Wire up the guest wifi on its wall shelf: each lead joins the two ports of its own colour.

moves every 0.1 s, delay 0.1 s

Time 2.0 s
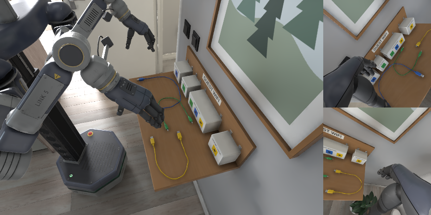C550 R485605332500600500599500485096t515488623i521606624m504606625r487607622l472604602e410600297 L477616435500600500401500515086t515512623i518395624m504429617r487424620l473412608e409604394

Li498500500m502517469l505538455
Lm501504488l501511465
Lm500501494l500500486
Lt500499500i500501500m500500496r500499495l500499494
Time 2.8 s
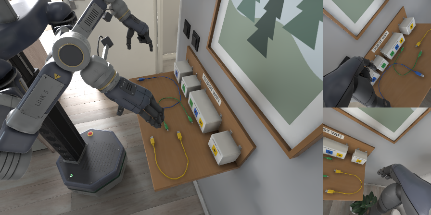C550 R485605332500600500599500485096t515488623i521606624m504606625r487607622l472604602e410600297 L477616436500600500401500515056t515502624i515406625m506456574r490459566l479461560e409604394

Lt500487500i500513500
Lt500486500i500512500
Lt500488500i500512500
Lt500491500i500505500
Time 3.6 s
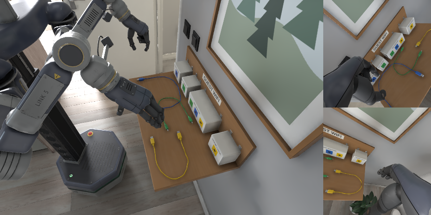C550 R485605332500600500599500485096t515488623i521606624m504606625r487607622l472604602e410600297 L477617436500600500401500515022t515479624i516428625m506457574r490460566l479461560e409604394

L499499502t500495499i500505499m501500500r500500499l500499499
Lt501487497i501512497m500500498r500500498l500499498
Lt499508502i499491502m500500501r500500501l500500501
Le508510502
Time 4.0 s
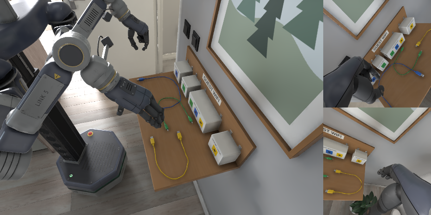C550 R485605332500600500599500485096t515488623i521606624m504606625r487607622l472604602e410600297 L477616436500600500401500515005t516468622i516439623m506457572r490460565l479460558e410604394

Lm500500502e515519504
R499499502 Le515517505
hold
hold
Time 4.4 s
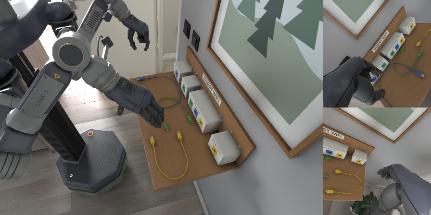C550 R485605332500600500599500485096t515488623i521606624m504606625r487607622l472604602e410600297 L477617436500600500401500515020t515478624i515429625m506457574r490460566l479461559e414610395

hold
hold
hold
hold
Re507508503
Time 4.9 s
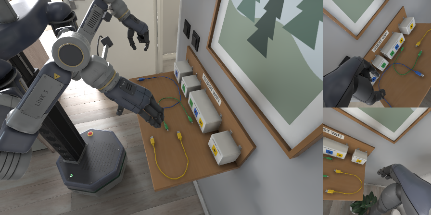C550 R485605332500600500599500485096t515488623i521606624m504606625r487607622l472604602e410600297 L477616436500600500401500515020t515478624i515429625m506457574r490460566l479461559e414609395

Re511515505
Re513515507
hold
hold
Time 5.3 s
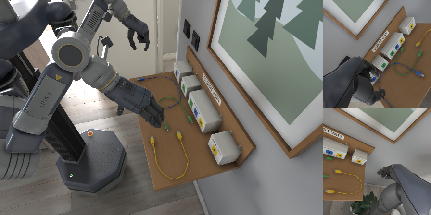C550 R485605332500600500599500485096t515488623i521606624m504606625r487607622l472604602e413604299 L477616436500600500401500515020t515478624i515429625m506457574r490460566l479461559e414609395

hold
hold
B502494501
B505484502
B509473504
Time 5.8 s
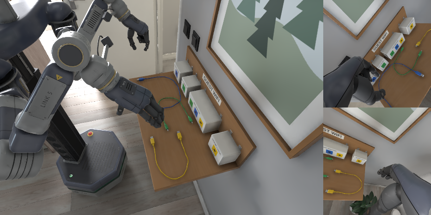C550 R485604332500600500599500486096t515488623i521606624m504606625r487607622l472604602e414605296 L477616436500600499401500515020t515478624i515429625m506457574r490460566l479461559e415609392

B512463505
B515454506
B518448507
B519444508
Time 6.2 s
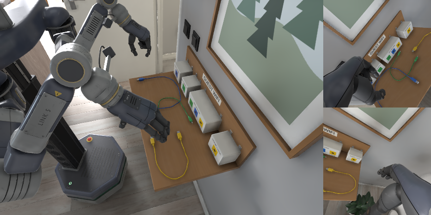C550 R489605318500600500599500487096t515488623i521606624m504606625r487607622l472604602e418605284 L480616422500600500401500513020t515478624i515429625m506457574r490460566l479461559e417609379

B520442508
B519442508
B519444507
B517449507
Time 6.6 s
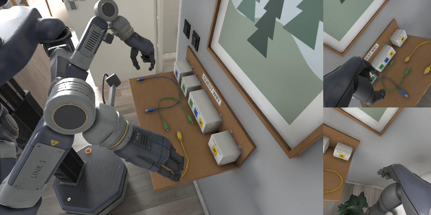C550 R497605292500600500599500490096t515488623i521606624m504606625r487607622l472604602e428605253 L485616395500600500401500511020t515478624i515429625m506457574r490460566l479461559e424609349

B515455506
B512464505
B509474503
B505484502
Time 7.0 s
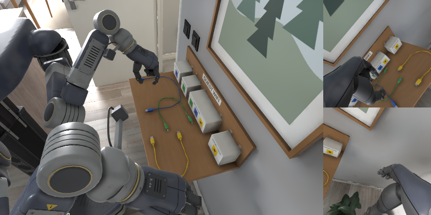C550 R503605275500600501600500491096t515488623i521606624m504606625r487607622l472604602e434604237 L489616378500600500400500509020t515478624i515429625m506457574r490460566l479461559e429609333

hold
hold
hold
hold
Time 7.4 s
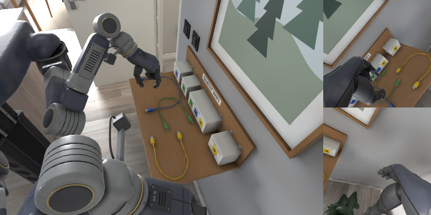C550 R503604274500600500600500492096t515488623i521606624m504606625r487607622l472604602e434604236 L489616376500600500400500509020t515478624i515429625m506457574r490460566l479461559e429609331

hold
hold
hold
hold
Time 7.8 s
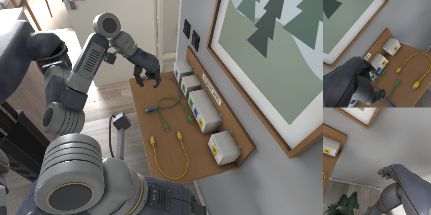C550 R504605273500600501600500491096t515488623i521606624m504606625r487607622l472604602e434605235 L489616375500600500400500509020t515478624i515429625m506457574r490460566l479461559e429609331

hold
hold
L500500501
L505502500
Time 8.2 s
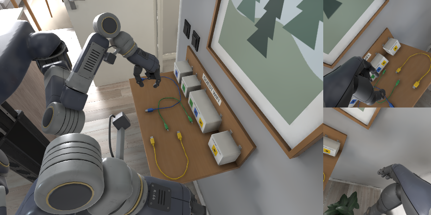C550 R504605273500600500600500491096t515488623i521606624m504606625r487607622l472604602e434605235 L489616376500600500400500509020t515478624i515429625m506457574r490460566l479461559e429609331

L515508501500499498500
L527516502499497497500e512519507
L539526502498496497500e518530512
L548537504495495497500e521536516
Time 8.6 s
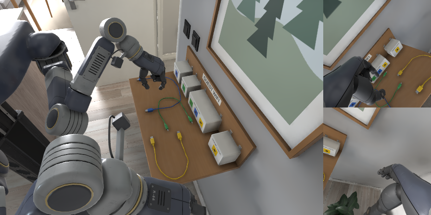C550 R503605273500600500600500491096t515488623i521606624m504606625r487607622l472604602e434605235 L496620376502600500400502507020t515478624i515429625m506457574r490460566l479461559e432613333

L552548506492493496500e519540520
L551557511488491497500e517543523
L545564516484488497500e515542527
L537566521482486498500e512541528
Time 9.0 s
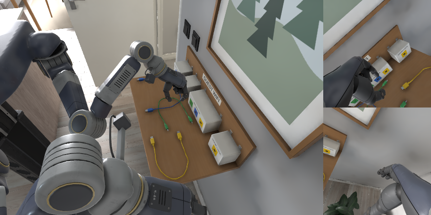C550 R504605273500600500600500491096t515488623i521606624m504606625r487607622l472604602e434605235 L518640377506599489400506497020t515478624i515429625m506457574r490460566l479461559e440629341

L528563525481485498500e508537528
L520557527482485499500e505531526
L512546525484487499500e502524521
L506532519489490499500e501517515
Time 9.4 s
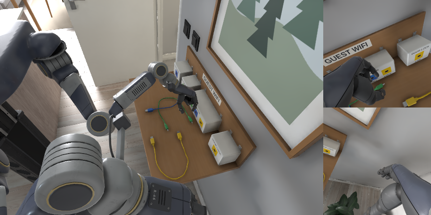C550 R504605273500600500600500491096t515488623i521606624m504606625r487607622l472604602e434605235 L532667386512593465403502474020t515478624i515429625m506457574r490460566l479461559e444645353

L502516511494494499500e500510508
L500505504
hold
Li499498500
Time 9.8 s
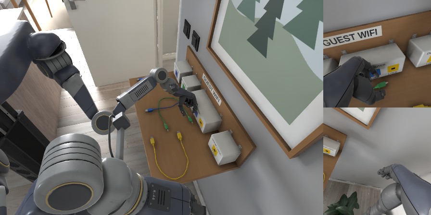C550 R503605273500600500600500491096t515488623i521606624m504606625r487607622l472604602e434605235 L534676391516588456406500465019t515478624i515430625m506457574r490460566l479461559e444650357

hold
L499500501500498500500i499497501
L495500500500494500500i499496501
L493501498499490500500
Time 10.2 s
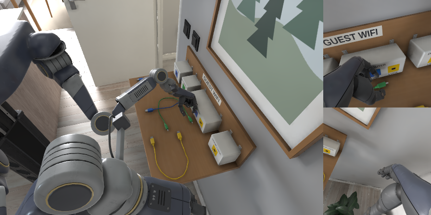C550 R504605273500600500600500491096t515488623i521606624m504606625r487607622l472604602e434605235 L534676391518588457407500463020t515478624i515429626m506457574r490460566l479461559e444650356

L495502496499486501500i500500499
L497503496500483501500
L500504496501482500500i500501500
L502506497501481499500
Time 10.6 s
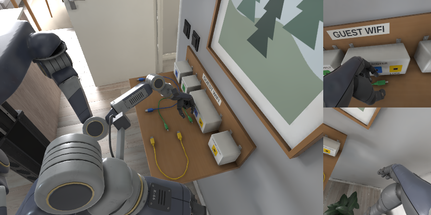C550 R504605273500600500600500491096t515488623i521606624m504606625r487607622l472604602e434605235 L533677389528588462420500440021t515478624i515428625m506457574r490460566l479461559e436651350

L503507498500481500500e489494488
L504508498500481500500e493491489
L504507497500481500500
L504508497500481500500
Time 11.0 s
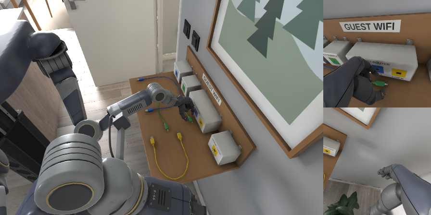C550 R504605273500600500600500491096t515488623i521606624m504606625r487607622l472604602e434605235 L535681388536588471437500422021t515478624i515428626m506457574r490460566l479461560e432649346

L504507498500482500500
L504508499500483500500
L503507500500486499500
L502508501500489499500
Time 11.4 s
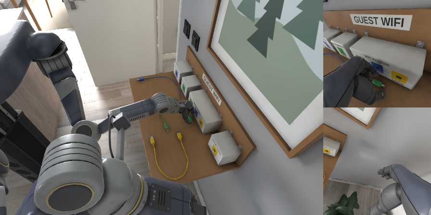C550 R504605273500600500600500491096t515488623i521606624m504606625r487607622l472604602e434605235 L537684387543588481459500409021t515478624i515428626m506457574r490460566l479461559e431647344

L500509501
L498508501
L497504501499504501500
L495501502499510500500e499499498
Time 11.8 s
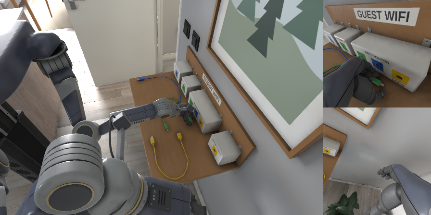C550 R504605273500600500600500491096t515488623i521606624m504606625r487607622l472604602e434605235 L538687387544588484465500406020t515478624i515428626m506457574r490460566l479461560e431649345

L493501503500515500500
L491500503500518500500
L491500503500519500500i500501499
L491501503500519500500t500499500i500503499
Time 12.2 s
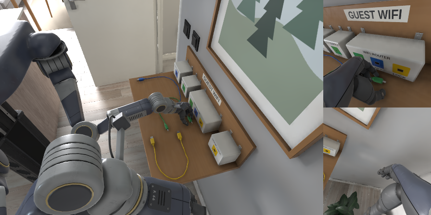C550 R504605273500600500600500491096t515488623i521606624m504606625r487607622l472604602e434605235 L535687387539588474445500417021t515478624i515428626m506457574r490460566l479461560e429650345

L492500504500519500500t500493499i501509499m500500499r500500499l500500499
L493500505500519500500t500484496i502517496m500500497r500500497l500500497
L494500505500519500500t502472491i504527490m500500497
L494499504500519500500t499504501i499495501m500500499r499500500l501500500
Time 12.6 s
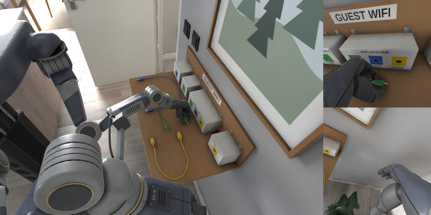C550 R504605273500600500600500491096t515488623i521606624m504606625r487607622l472604602e434605235 L532688388530588464423500436003t516467622i516441623m506457572r490460564l479461558e430655349

L494499504500519500500t499511503i498488503m500500502r500500502l500500502
L495499503499517500500t499512503i499486504r500500502
L497500502499509500500t500505501i500495501m500500502r500500502
Lt499502500r500500501
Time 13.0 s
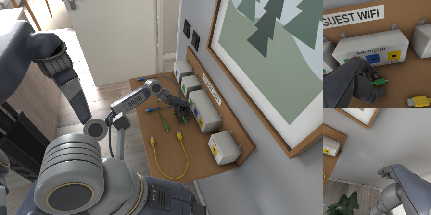C550 R504605273500600500600500491096t515488623i521606624m504606625r487607622l472604602e434605235 L529687389520588457410500457017t515476625i515430626m507457574r490460566l478461559e434659356

hold
L499500500500500500500i499501500
L500500501500501500500t500497500i500504500
L501500503500506500500t500495499i500504499r500500499e507498504
L501501504500509500500t500489498i501510498m500500497r500500497l501500498
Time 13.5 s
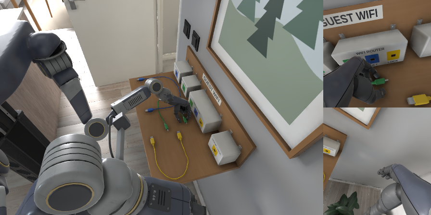C550 R504605273500600500600500491096t515488623i521606624m504606625r487607622l472604602e434605235 L529687389519588457409500459015t515475624i515433625m507457574r490460566l478461559e434659357

L501501504500510500500t500488497i501510497
L501500503500508500500t500492498i501507498m500500497r500500497l501499497
L500500502500504499500t500495499i501504499m500500497r500500497
Lt500498500i500502500m500500497r500500497l500500498
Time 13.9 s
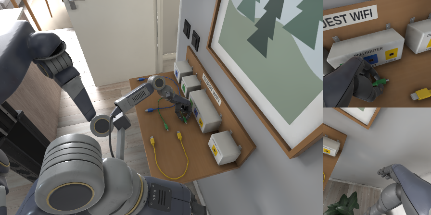C550 R504605273500600500600500491096t515488623i521606624m504606625r487607622l472604602e434605235 L530688390513588455404500471002t516465622i516441623m507457571r490460563l479460556e439659360

L499500501500500500500t500497500i500503500m500500497r500500497l500500498
Lt500498500m500500497r500500497l500500498
Lt500497500i501505499m500500497l500499498
Lt500495499m500500497r500499497l500499498
